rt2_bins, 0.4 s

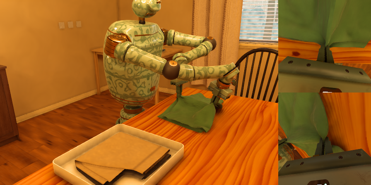R 523 13 840, -35 9 -93, 91 -21 -36, 6. L 301 65 840, 0 0 -100, -24 -97 0, 3. Base. Camera 875 -1209 1332, -53 78 -32, 83 55 -3

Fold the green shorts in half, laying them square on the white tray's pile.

0 128 128 138 128 128 128 244 129 128 139 128 128 128 244 128 128 128
